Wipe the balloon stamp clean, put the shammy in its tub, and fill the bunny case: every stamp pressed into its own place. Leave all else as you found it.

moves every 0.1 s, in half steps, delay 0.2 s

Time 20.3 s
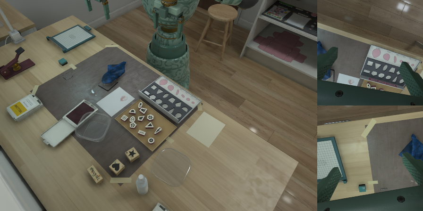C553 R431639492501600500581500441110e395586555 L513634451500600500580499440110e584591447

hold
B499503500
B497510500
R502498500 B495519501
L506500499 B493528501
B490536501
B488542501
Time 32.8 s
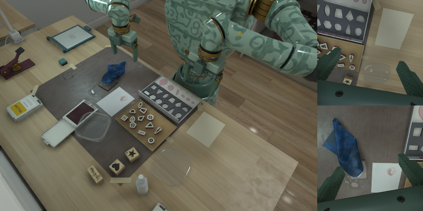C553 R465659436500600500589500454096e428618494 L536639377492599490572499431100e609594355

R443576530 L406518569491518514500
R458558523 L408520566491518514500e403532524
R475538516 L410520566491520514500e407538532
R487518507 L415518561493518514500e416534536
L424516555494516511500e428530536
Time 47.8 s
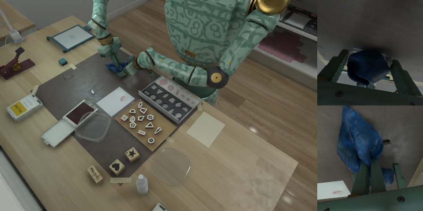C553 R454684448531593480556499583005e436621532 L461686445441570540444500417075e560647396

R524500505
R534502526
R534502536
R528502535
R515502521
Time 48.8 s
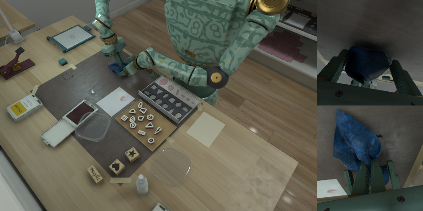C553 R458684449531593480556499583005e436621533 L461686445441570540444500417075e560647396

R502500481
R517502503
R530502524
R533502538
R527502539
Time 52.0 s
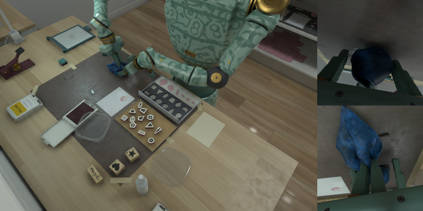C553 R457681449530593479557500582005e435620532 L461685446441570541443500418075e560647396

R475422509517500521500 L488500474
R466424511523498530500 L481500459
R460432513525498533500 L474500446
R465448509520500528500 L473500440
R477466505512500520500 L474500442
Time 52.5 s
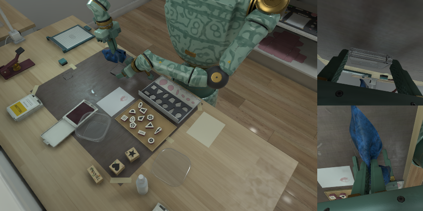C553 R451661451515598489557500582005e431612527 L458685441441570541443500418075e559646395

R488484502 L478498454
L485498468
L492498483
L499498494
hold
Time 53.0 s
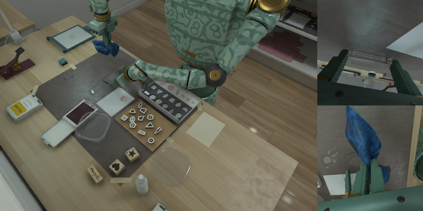C553 R445653452500600499557500582005e428610521 L452685427441569541443500418075e556641393

hold
hold
hold
R502498502
hold
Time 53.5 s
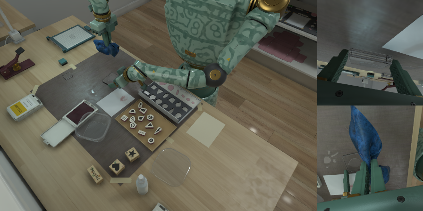C553 R445653452500600499557501582005e428610521 L452685427441569541443500418075e556641393

R502498502
hold
hold
hold
hold
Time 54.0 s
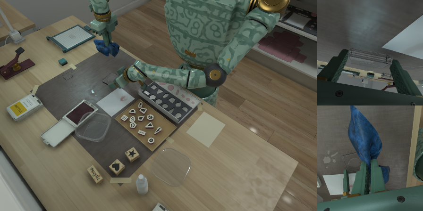C553 R446653452500600499557501582005e429610522 L452685427441569541443500418075e556641393

hold
hold
L502498502500500500525
hold
hold
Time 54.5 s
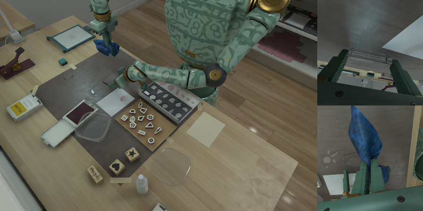C553 R446653452500600499557501582005e429610522 L452685427441569541443500418075e556641393

hold
L500498500
R498498490 L507488494
R492498479498502500500 L514472489
R483498457494506501500 L528450480
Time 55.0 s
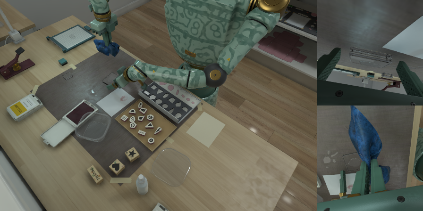C553 R446653452500600499557500582005e429610522 L452685427441569541443500418100e556641393

R474498436490510502500 L542434469500498498500
R467498421488512501500 L562434454497494496500
R463498412486512501500 L577442441496490493500e564468427
R464496405484512503500 L590454430496486491500
R467498403484514503500e511536426 L598464422493482487500
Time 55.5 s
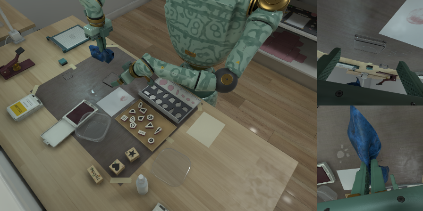C553 R440653439500600494562505578005e428615511 L462672420441571538446500416100e565638381

R474500403484514503500 L604468419493480485500
R479502402483514506500 L604470419495482485500
R487502400483514506500 L604470419495482487500
R493504399485512505500 L603470417495480485500
R501506400485512505500 L605470417495480485500
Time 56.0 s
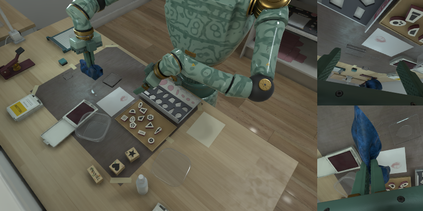C553 R432654413497598481571515569005e431623491 L488662399443579525460500408100e588628365

R508508400485514505500 L606468419495480485500
R514510401485514505500 L606468419497480484500
R520510402485512505500 L604470419499482484500
R523510403487512505500 L599470424499482484500
R523510405487512505500 L590472430497482486500
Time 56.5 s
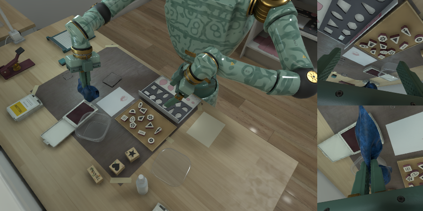C553 R433656386491595470578525557005e439627470 L516653377451586511479500402100e615614359

R520508412487510505500 L569480449498488490500
R518508421489510504500 L544488468498492492500
R512506442491508504500 L521494483
R507502466493504504500
R503500485
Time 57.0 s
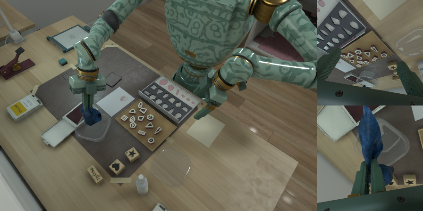C553 R439660361485591462582533547005e451625452 L537647362459591503492500400100e632605362

hold
hold
hold
R500500500500502500500
hold
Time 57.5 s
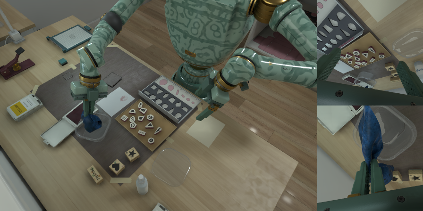C553 R440660356483590460582535544005e453624449 L538647361459591503492500400100e632605362

R500498502
hold
hold
hold
hold
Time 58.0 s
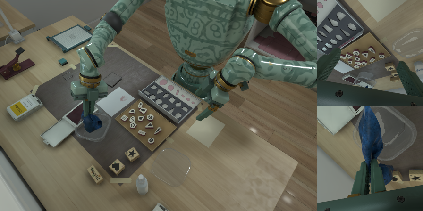C553 R440660356483590460583535544005e453624449 L538647361459591503492500400100e632605362

hold
R500498500
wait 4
R498516502
R498534502
R497554505
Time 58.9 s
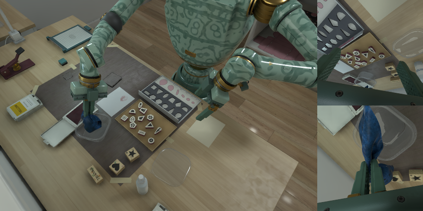C553 R440660356483590460583535544005e454624449 L538647361459591503492500400100e632605362

R495564505
R496562503
R498552500
R500548500
R502546500
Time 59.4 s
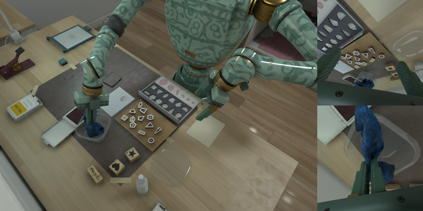C553 R439675357483590460583535544005e455629451 L538647361459591503492500400100e632605362

R500540500
R500534502
R500518502
hold
hold
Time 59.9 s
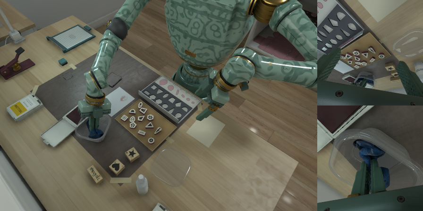C553 R439687357483590460583535544005e458632450 L538647361459591503492500400100e632605362

hold
R500500500
R500500500500500502523
hold
hold
hold
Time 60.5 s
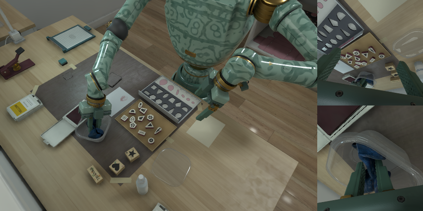C553 R439687357482590460582536544028e459632450 L538647361459591503492500400100e632605362

R500492502
R500478502
R500460502
R500444502
R500436502
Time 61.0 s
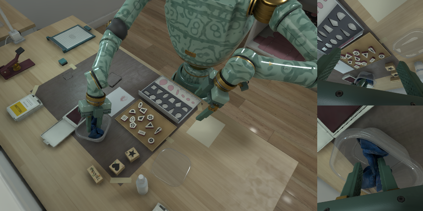C553 R439684357482590460582536544028e458632450 L538647361459591503492500400100e632605362

R502434500
R502440500
R500454502
R500470502
R500486500
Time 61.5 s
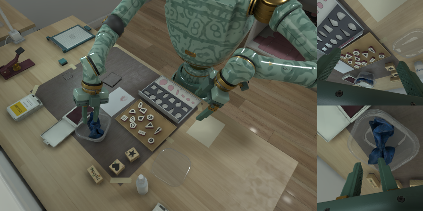C553 R439668357482590460582536544028e455628450 L538647361459591503492500400100e632605362

hold
hold
hold
R502500518502508498518
R504502538505516497500
R506506566509528494500
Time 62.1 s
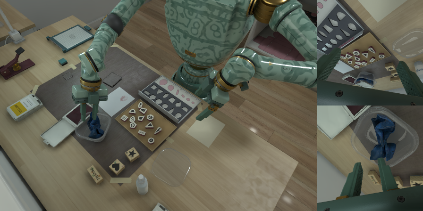C553 R439665357482590460582536544028e454627450 L538647361459591503492500400100e632605362

R509508592512540489500
R511510612516548487500
R513512622517552484500
R514512624515554483500e473520565
R514512626514554481500e462506571
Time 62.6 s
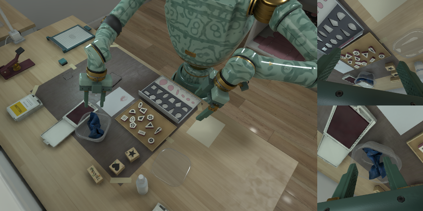C553 R441667377479594474594527520046e450634460 L538647361459591503492500400100e632605362

R516512625514554479500
R518512623512554479500
R519514619510554480500
R517520611508550478500e471486594
R515532589504540481500e489502584
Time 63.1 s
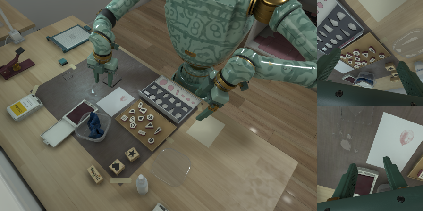C553 R444670410487599494596511474046e440636481 L538647361459591503492500400100e632605362

R512542565503530485500e504514567
R506544538502518491500
R503536516
R501520504
hold
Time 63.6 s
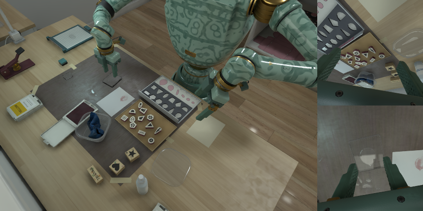C553 R448679430500600499583500444046e438637501 L538647361459591503492500400100e632605362

hold
hold
R501506504
R504514509500498500500
R504518511500496500500
R502520512500496500500
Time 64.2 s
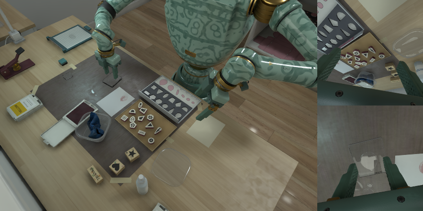C553 R448682431500600500583500444046e439638502 L538647361459591503492500400100e632605362

R501518506
R500512502
R500506500
hold
hold
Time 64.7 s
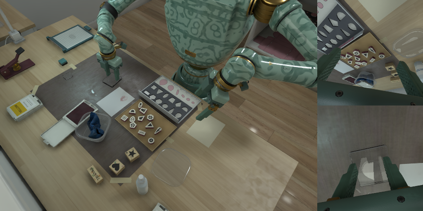C553 R448687433500600500584500445046e441641504 L538647361459591503492500400100e632605362

R502502502500500500479
hold
hold
R500502500
hold
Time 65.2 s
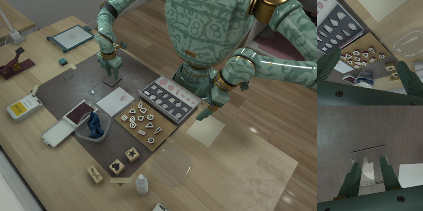C553 R448686433500600500584500445034e441641504 L538647361459591503492500400100e632605362

hold
R500502500502500498500
R500502500505500495500
R500500500507500494500
R500500500509500494500
R500500500509500494500
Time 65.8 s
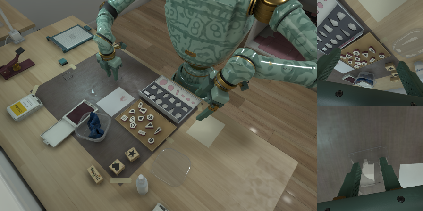C553 R448686433502600502584500445034e440640503 L538647361459591503492500400100e632605362

R500500500509500494500
R500500500509500494500
R502500502509500494500
R502500502507500494500
R500498502
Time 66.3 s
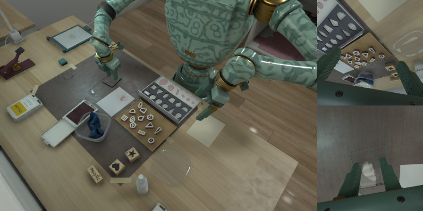C553 R448686433507599511584500445034e439638499 L538647361459591503492500400100e632605362

R500494502
R500490500
R500486500496500503500
R500480502489500508500e501502516
R500474502484500512500
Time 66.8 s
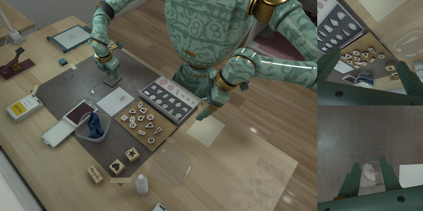C553 R448685433508599513584500445034e438637498 L538647361459591503492500400100e632605362

R502472502482500512500
R502480502487500507500
R500490500495500503500
hold
hold
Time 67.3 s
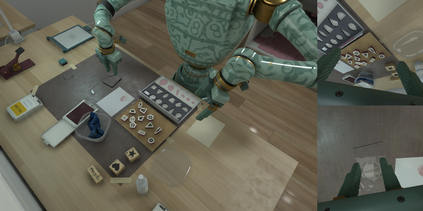C553 R448679433500600500584500445034e438637503 L538647361459591503492500400100e632605362

hold
B500503501
B499512505
B498525511
B498536517
B497544520
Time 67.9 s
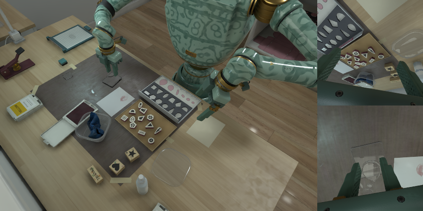C553 R450679432500600500584500446034e439636501 L539647360460591503493500400100e635605361

B496548522
B496548522
B497544520
B498537516
B498526511
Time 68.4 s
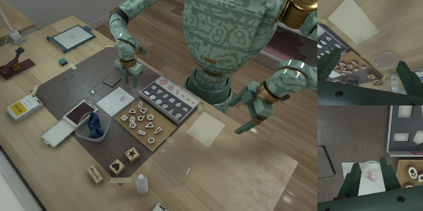C553 R475679412500600500588500452034e459636481 L570647347459591500500500400100e664605356

B499513506
hold
hold
hold
hold
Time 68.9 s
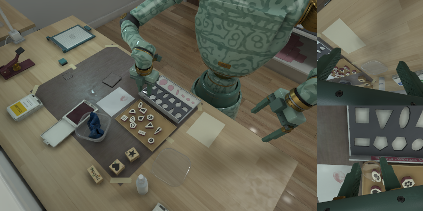C553 R488679403500600500590500455034e469636471 L586647342459591498504500400100e679605354

hold
hold
R509496512500502500500
R522494526500508500500
R540494547500514500500
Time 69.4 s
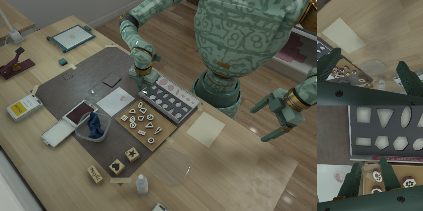C553 R488679403500600500589500455034e469636471 L585647342459591498504500400100e679605354

R559498567500518500500
R570500581500522498500e496492548
R573504583502524498500e501498545
R565514576502522498500e507502542
R554524564502518498500e512508538
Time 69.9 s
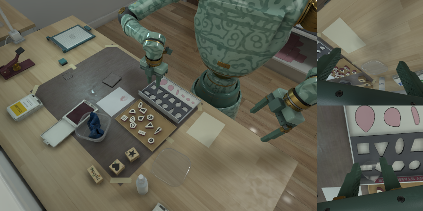C553 R500678417499600499582500443034e467634480 L585647342459591498504500400100e679605353

R535530540502512500500
R514530518
R505518505
hold
R500500500
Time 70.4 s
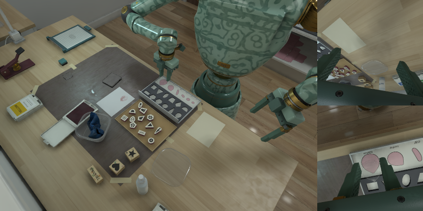C553 R512684431500600501574501433034e470636488 L585647342459591498504500400100e679605354

hold
R500502500
R498510502
R498518502498500498500
R498518502
R500514500
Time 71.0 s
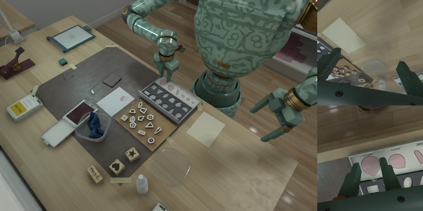C553 R512686431500600501574501433034e470637489 L585647342459591498504500400100e679605354

R500508500
hold
hold
R500500500500500500510
R500500500500500500504
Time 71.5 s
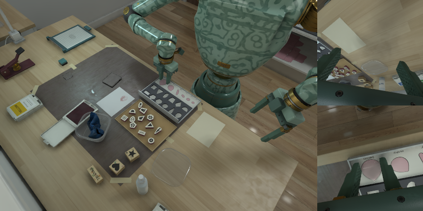C553 R511689431500600500574500433034e471638491 L585647342459591498504500400100e679605354

hold
R500496500
R500492500
R500490500
R500490502
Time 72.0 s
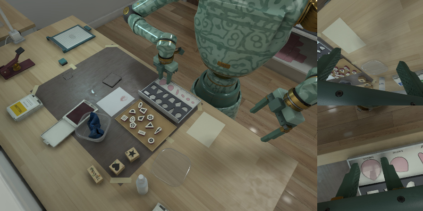C553 R511689431500600500574500433038e471638491 L585647342459591498504500400100e679605354

hold
hold
hold
R500500500500500500462
hold
hold
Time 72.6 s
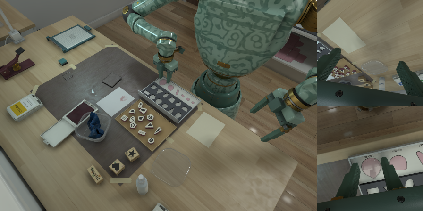C553 R511687431500600500574500433038e471637491 L585647342459591498504500400100e679605354

hold
R497498496
R489498488
R489502486
R494508493
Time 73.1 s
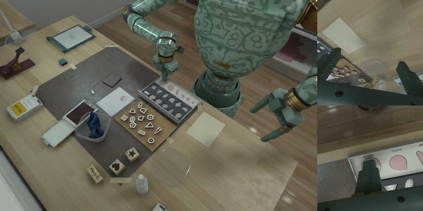C553 R511687431500600500574500433000e471637490 L585647342459591498504500400100e679605354

R498510498
R500512502
R500512502
hold
R500506502
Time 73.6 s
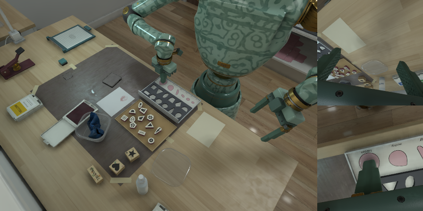C553 R510688429500600499574499433000e471637490 L585647342459591498504500400100e679604354

R500498502
R500494502
hold
R500496500
R500498500
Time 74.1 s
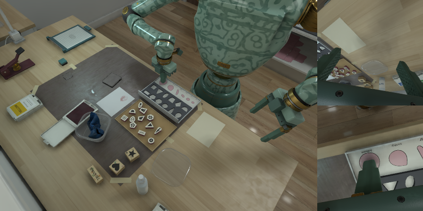C553 R510688429500600500574500433000e471637490 L585647342459591498504500400100e679605354

hold
R500490500500500500538
R500474502
R478468501500498500500e486478503
R436474499500492500500e481460525
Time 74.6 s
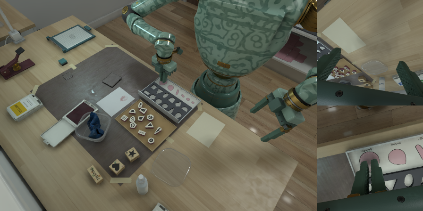C553 R509686429500600500574500433021e470637489 L585647342459591498504500400100e679605354

R402484498500486500500e479448537
R383492496500484500500
R378498495500482500500
R376500495500482502500
R375498498498482502500
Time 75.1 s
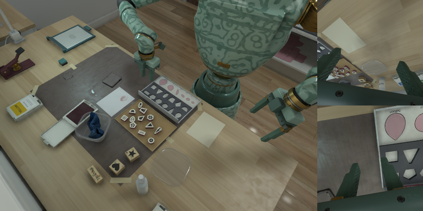C553 R487681428501600500581499441038e465626496 L585647342459591498504500400100e679605353

R377498497498482502500
R377500497500482502500
R376500495500482502500e500514482
R378500495500484502500e502524473
R385500496500484502500
